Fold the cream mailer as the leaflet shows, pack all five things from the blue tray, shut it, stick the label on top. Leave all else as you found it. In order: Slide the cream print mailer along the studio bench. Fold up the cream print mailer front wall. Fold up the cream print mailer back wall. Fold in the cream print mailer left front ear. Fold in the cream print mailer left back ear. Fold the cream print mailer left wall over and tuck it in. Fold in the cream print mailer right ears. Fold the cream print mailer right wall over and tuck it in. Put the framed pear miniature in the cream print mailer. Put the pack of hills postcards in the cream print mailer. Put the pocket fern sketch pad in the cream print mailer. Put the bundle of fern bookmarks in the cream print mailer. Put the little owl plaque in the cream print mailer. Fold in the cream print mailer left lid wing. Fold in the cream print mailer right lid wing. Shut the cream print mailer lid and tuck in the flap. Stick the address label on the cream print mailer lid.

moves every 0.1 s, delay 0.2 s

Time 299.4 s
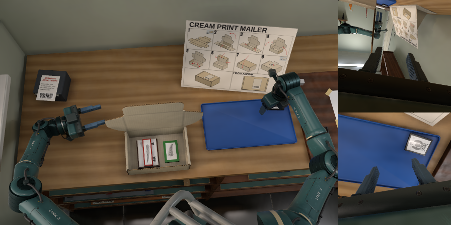C567 R602804387499600499592501540072e621749314 L437782372594503534466500594054e396740290

R514502512501515499500
R503500503
hold
R499500501
hold
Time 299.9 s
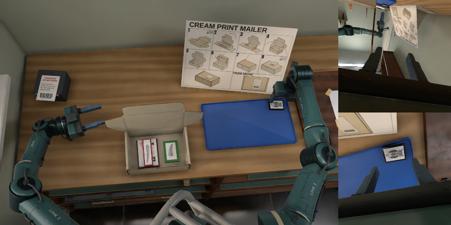C567 R612805394500600500600500504072e614747319 L437782372594503534466500594054e397740290

hold
hold
R500512500500502500500
R500524500500504500500
R500529500500504500500
R500526500500503500500
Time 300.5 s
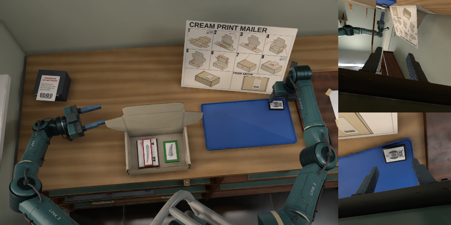C567 R612807395500600500600500504072e613748320 L437782372594503534466500594054e397740291

R500521500
R500514500
R500508500
R500504500500500500480
R500502500
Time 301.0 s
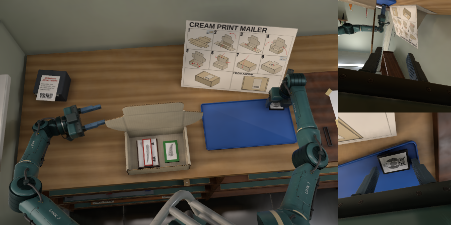C567 R612820394500600500600500499072e609753321 L437782372594503534466500594054e397740291

hold
hold
R501496499
R501474496
R499451492500497500500
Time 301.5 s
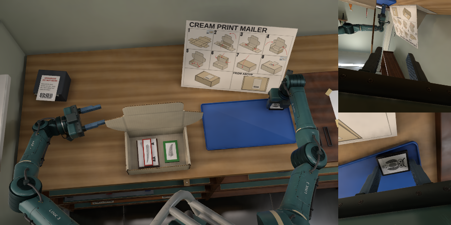C567 R612821394500600500600500499061e609753321 L437782372594503534466500594054e397740291

R494448484500480500500
R487457477500461500500
R475472473499452500500
R463484471499449500500
R457494470499447500500
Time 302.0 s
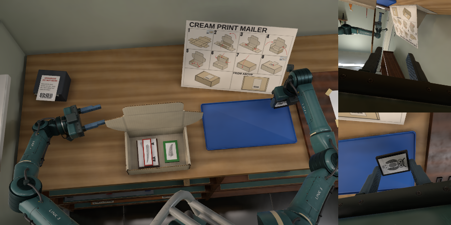C567 R609801388501600501596499529061e622747314 L437782372594503534466500594054e397740291

R455498470499447500500
R455500471499448500500
R454501472499448500500
R454501472499448500500
R455500472499448501500
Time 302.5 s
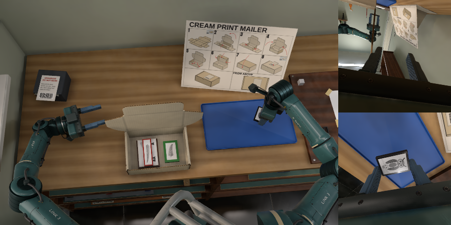C567 R587796372501600501530499595061e627747309 L437782372594503534466500594054e397740291

R456500472499448501500
R455501472500448500500
R455500472500449500500
R455500473500449500500
R454501477500449500500
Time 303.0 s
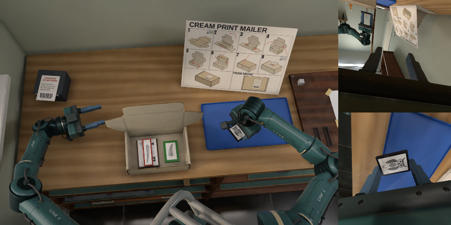C567 R563796357500600500436500577061e623748312 L437782372594503534466500594054e397740291

R452501481500451500500
R448501486499463500500
R443502491500478500500
R440503498500490500500
R439503505
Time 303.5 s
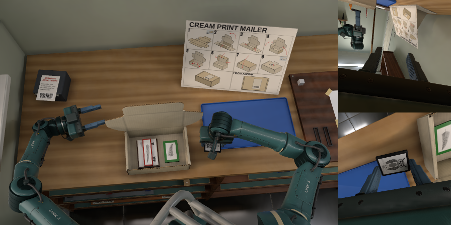C567 R537797345500600500400500499061e608750322 L437782372594503534466500594054e397740291

R439502509
R443502509e444501508
R465502506
R489501503
hold
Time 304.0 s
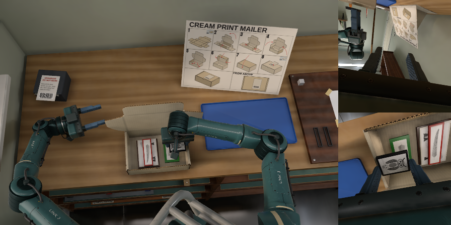C567 R504798346501600499401501490061e576751331 L437782372594503534466500594054e397740290

hold
hold
hold
R500516500
R500533500
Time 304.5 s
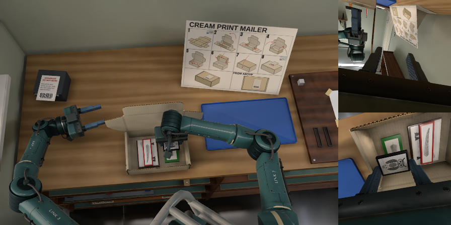C567 R501799347500600500400500490061e574752331 L437782372594503534466500594054e396740290

R500540500
R500537500
R500527500
R501516500
R501509500
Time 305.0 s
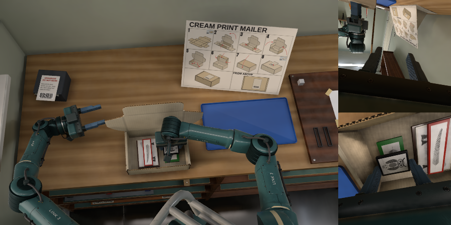C567 R501814347500600500400500490061e573758329 L437782372594503534466500594054e396740290

R500505500500500500514
R500502500500500500510
R500501500
hold
R500497500
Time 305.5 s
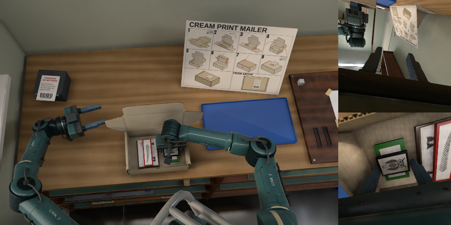C567 R501819347500600500400500490071e573760328 L437782372594503534466500594054e396740290

R500487500
R500475500500500501500
R502460496500503503500e510488504
R504449492499507507500e517488503
R507445493497512512500e526490501
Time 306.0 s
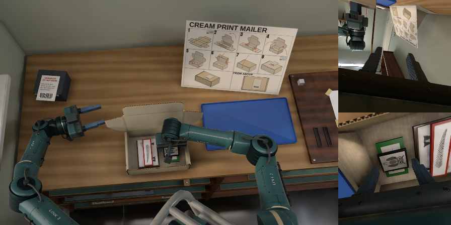C567 R501813347500600500400500490071e574758329 L437782372594503534466500594054e396740290

R510446495496517517485
R514454498493522520500
R517464500490525522473
R518472501487525522500
R518476501485524522479
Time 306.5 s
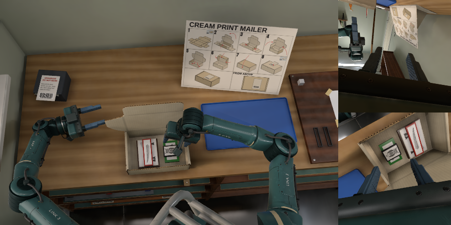C567 R506785344474597498405475517062e590754328 L437782372594503534466500594054e396740290

R517477502482524523500
R517476502479524525495
R514476503476522527500
R510476507474520528500
R507477517472517528500
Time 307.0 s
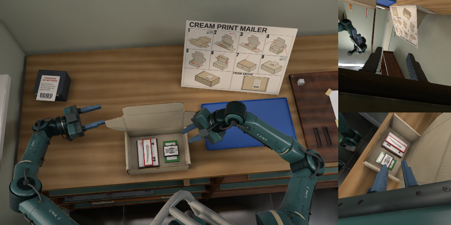C567 R515771345434574493442454567030e612761316 L437782372594503534466500594054e396740290

R505478526470513529500
R502479534469510530500
R498483538471507528500
R489492531481503519500
R480501521492501509500
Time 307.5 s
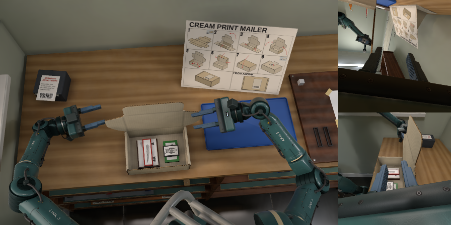C567 R519758356404524490485483597030e615772306 L437782372594503534466500594054e396740290

R473502511497501504500
R470501503498501502500 L502500500500501500506
R469501498498500502500 L509500502499507500500
R471500498498500502470 L517501505499513500500
R482500499 L522501506500516500500
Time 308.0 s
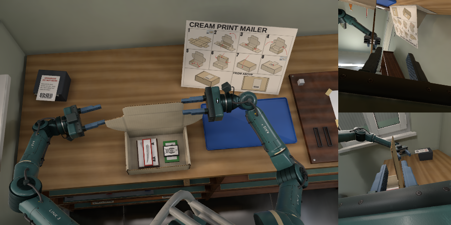C567 R508757366401502490490500599030e601777311 L437782372594503534466500594055e397740291

L520501503500515500500
L511501488500510500500
L503500474
L505499468500500500500
L515499470
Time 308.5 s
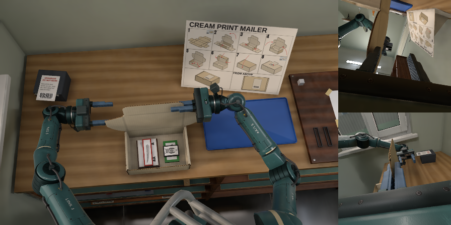C567 R500757365401500490490502599003e597778312 L447783372599503510490500600060e408746302

L525500477e485486485
L530500485500501500497
L533501495
L533501502
L527500504500500500497
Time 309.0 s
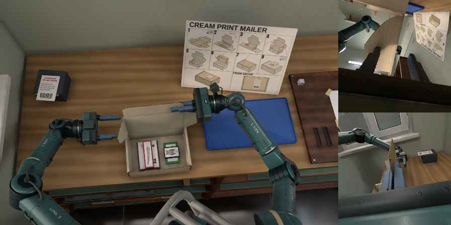C567 R500757365401500488488502599002e596778312 L456782359599504510490501599059e397738292

L520500504
L515500505501499500497
L512500506
L508499506500500500497
L506500507
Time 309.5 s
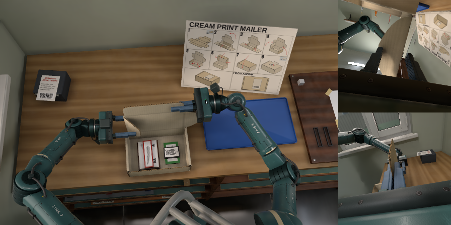C567 R500757365401501490490502599002e597778312 L469783361599504510490500600051e400738295

L503500505500500500497
L501500501
L500500500500499500497
hold
L500500501500500500497
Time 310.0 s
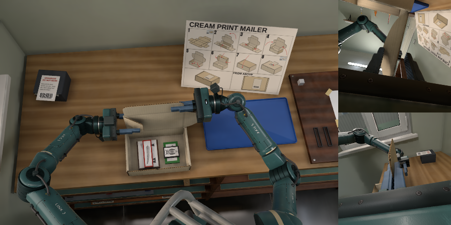C567 R500757365401500490490502599002e597778312 L472782363599504509491500600045e402739297

hold
L500500500500500500497
hold
L500500500500500500497
hold
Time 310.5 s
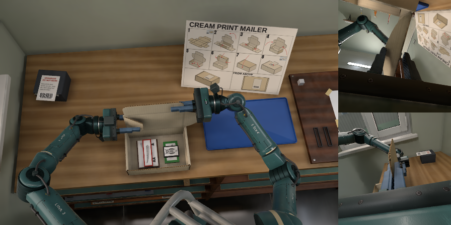C567 R500757365400500490490502599002e597778312 L472782363599504510490500600036e402739297

L500500500500499500497
hold
L500500501500500500497
hold
L500500500500500500497
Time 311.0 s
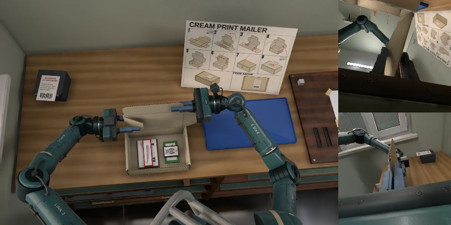C567 R500757365400500490490502599002e597778312 L472782363599504510490500599030e402739297

hold
L500500500500500500497
hold
L500500500500500500497
hold
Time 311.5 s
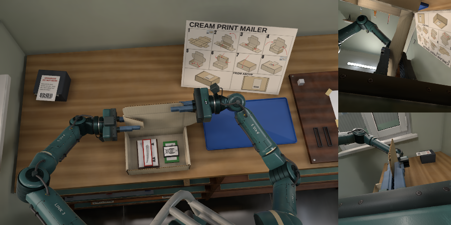C567 R500757365400500490490502600002e597778312 L472782363599504510490500600022e402739297

L500500500500500500497
hold
L499500501500500500497
hold
L500500500500499500497
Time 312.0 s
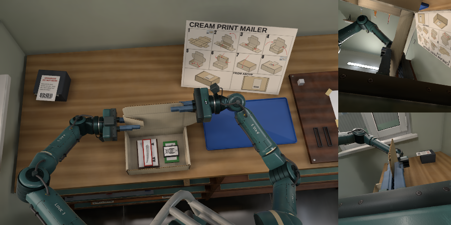C567 R500757365400500490490502600002e597778312 L472782363599504510490500600016e402739297

hold
L500500500500500500497
hold
hold
hold
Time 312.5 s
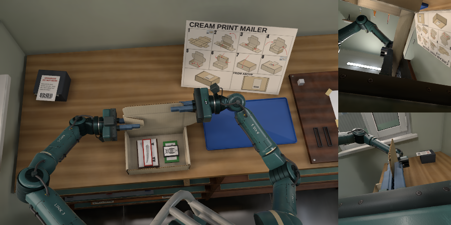C567 R500757365400500490490502600002e597778312 L472782363599504510490500599010e402739297

hold
hold
hold
L499500500
hold
hold
R500500500500500500524
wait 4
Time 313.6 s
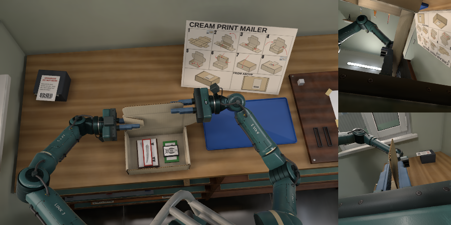C567 R500757365400500490490502600020e597778312 L472782363599504510490501600009e402739297

hold
R513500501500500500534
R535500503
R550501508
R552502515501500499500
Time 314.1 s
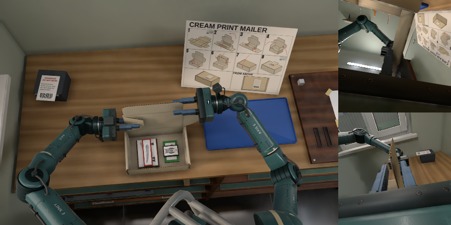C567 R504757365400500490490502599032e598778311 L471782363599504510490501599009e402739297

R546507522
R538516528501500499500
R526530525
R512544515500500499500
R495549507
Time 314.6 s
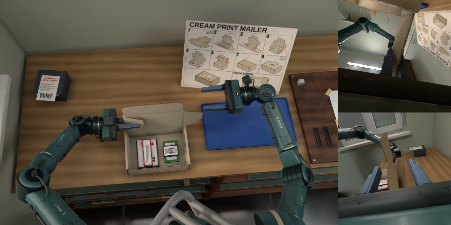C567 R529762376400502491491500600060e606774310 L471782363599504510490500599009e402739297

R478543504501500499500
R477528495
R492512480500501499500
R501503471
R496501468
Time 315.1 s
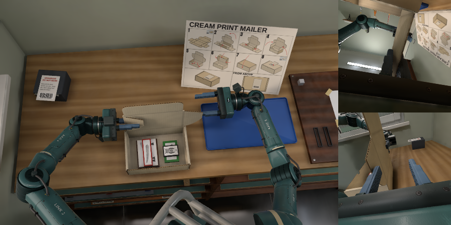C567 R524782377401503490490500600060e598778311 L471782363599504510490501600009e402739297

R485500471
R476501477
R470501485500499500497
R466500493
R469500499500500500483
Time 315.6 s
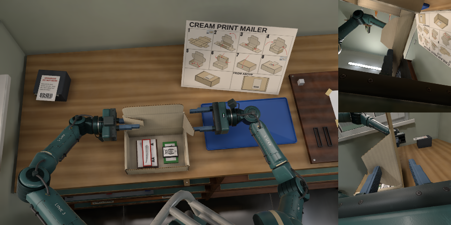C567 R517783363400503491491500600060e605785300 L471782363600504509491500600010e402739297

R476500501500500500500
R483500502500500500480
R487500502
R489500504500500500480
R492500505
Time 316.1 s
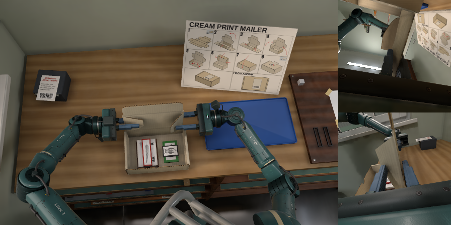C567 R504783362401503490490500600029e597787303 L471782363599504510490500600009e402739297

R494500504
hold
R499500501
R500500500500501500486 L501500500500500500505
hold
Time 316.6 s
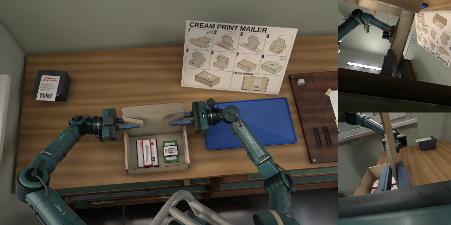C567 R501783364401503490490500600014e594786305 L471782363599504510490500599009e402739297

hold
L500500500500500500497
L500500500500500500493
hold
L500500499500500500516
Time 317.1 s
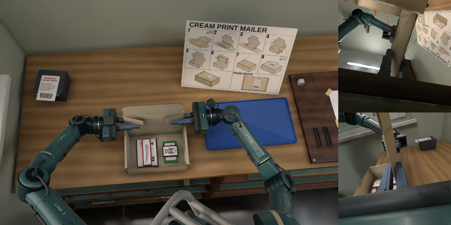C567 R501783363401503490490500600008e594786305 L471782363599504510490500600010e402739297

L498500498
L495500496500500500523
L493500495
L491500494500500500517
L488500494e495496495
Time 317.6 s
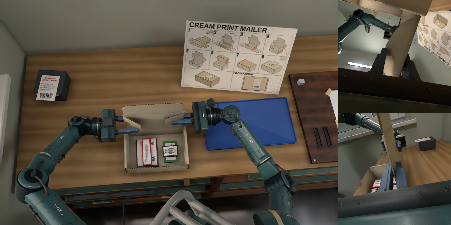C567 R501783364400503491491500600008e594786305 L470782362600504509491500600038e401739296

L485500495500500500514e495495494
L478500497e495497494
L472497498500500500497
L476481500499500499500
L484465502
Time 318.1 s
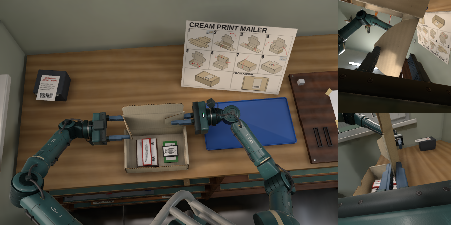C567 R501783364400503491491500600008e594786305 L461782359599504509491500600062e398737293

L494457505500500499497
L501457508500500499500
L513463509499500499497
L525471509499500499500
L536484507500500498497e508491510
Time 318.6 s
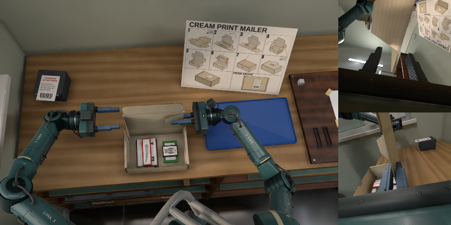C567 R501783364400503491491500600008e594786305 L456763361600502510490501600051e394730289

L539494505
L526500502500500499497
hold
L500500500500500500497
L499500500
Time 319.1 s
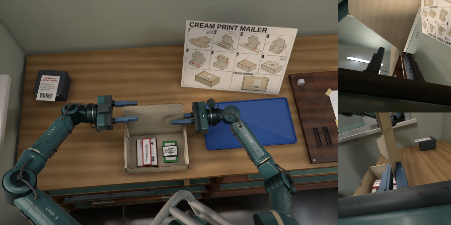C567 R501783364400503491491500600008e594786305 L472757364600500509491502600045e398726293

L499500500500500500497
hold
L500500500500500500497
hold
L500500500500500500497
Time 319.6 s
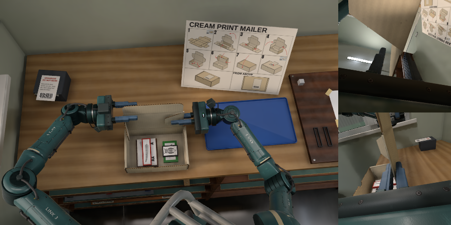C567 R501783364400503491491500600008e594786305 L472757364600500509491502600036e398726293

hold
L500500500500500500497
hold
L500500500500500500497
hold
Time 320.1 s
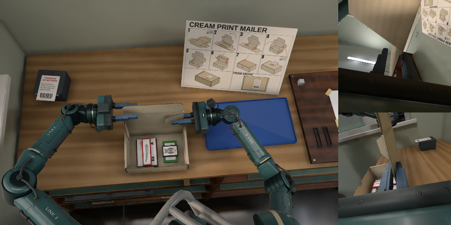C567 R501783364400503491491500600008e594786305 L472757364600500509491502600030e398726293

L500500500500500500497
hold
L500500500500500500497
hold
L500500500500500500497
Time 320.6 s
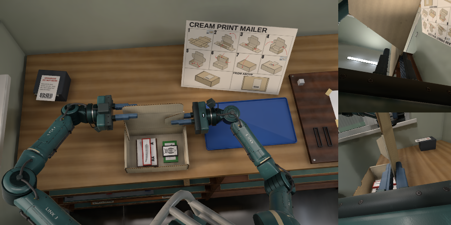C567 R501783364400503491491500600008e594786305 L472757364600500509491502600021e398726293

hold
L500500500500500500497
hold
L500500500500500500497
hold
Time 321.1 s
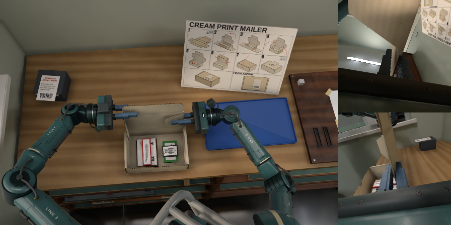C567 R501783364400503491491500600008e594786305 L472757364600500509491502600015e398726293

L500500500500500500497
hold
L500500500500500500497
hold
hold
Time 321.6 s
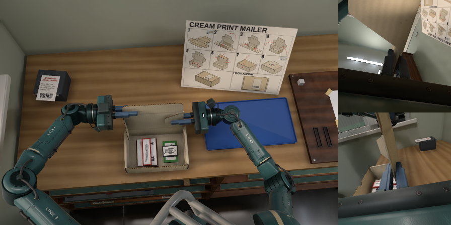C567 R501783363400503491491500600008e594786305 L472757364600500509491502600004e398726293

R500500501500500500514
R500500501500500500506
hold
hold
R500500500500501499512
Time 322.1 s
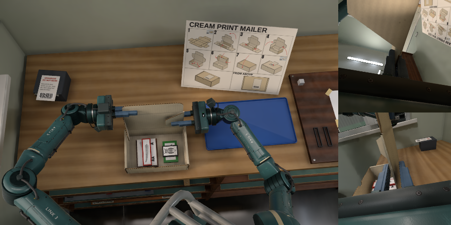C567 R501783364401503490490500600016e594786305 L472757364600500509491502600003e398726293

R502500498
R505500496500500500524
R508500496
R509500496500500500519
R512500496
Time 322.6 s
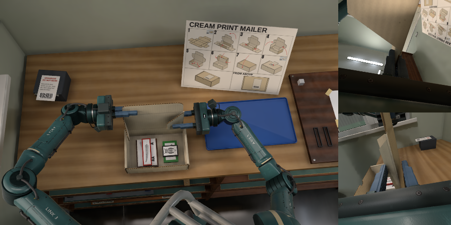C567 R502783363401504491491500600036e595786304 L472757364600500509491502600003e398726293

R516500498500500500515
R523499501
R527500503
R518500502
R506500501
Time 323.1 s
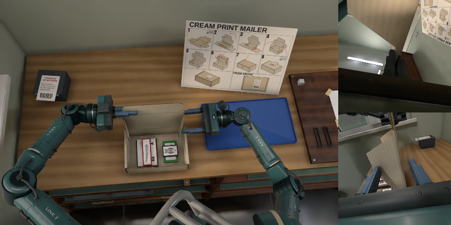C567 R511782362400504491491500600062e601786301 L472757364600500509491502600003e398726293

hold
hold
R500500499
R506499500500500497526 L500501494509500501500
R520497500499500490500 L501502481528502502500
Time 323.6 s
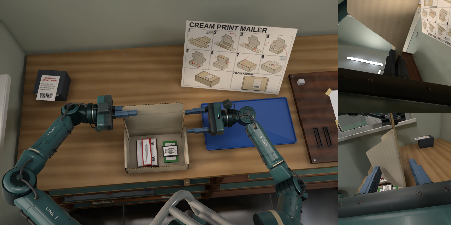C567 R515783362401504491491500600062e603785301 L472757364600500509491502600003e398726293

R529492499499500485500 L501505472543503502500
R529487497499499483500 L501508469547502502500
R523483495499499482500 L501512469547501502500e485510476
R516478492498499482500 L502515471548501502500e488512478
R511474489498500483500 L502517474548501502500e491513482
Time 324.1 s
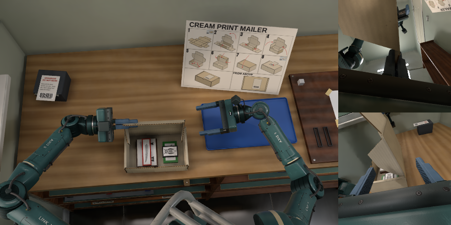C567 R526778361404527490491504599088e613777302 L472759352600500508494442581003e392730285

R507473488499499483500 L502520476547501502500
R505473488499499483500 L502521478547501502500
R505472488499500482500 L501523481547501502500
R504478489499500486500 L501523484547501503500
R502489495499500493500 L501524487547500503500e499512493
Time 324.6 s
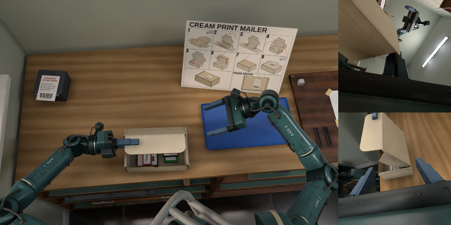C567 R531764355418556488492509599088e621761307 L473769339600500508499400506003e387737275

L501519491539500502500
R500500500 L501510496520500502500
L500498501497500501500
L500486507474500500500
L500479512460500499500
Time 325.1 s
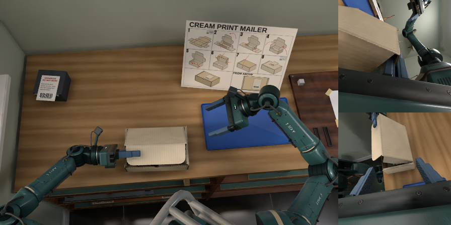C567 R532760353424564488493510599088e621755311 L474778334600499508503414449003e387744271

L499478514455500499500
L499479517455500499500e503483512
L499480520455500499500e505484515
L498484518463500499524e504488511
L499492509481499500500e502492506
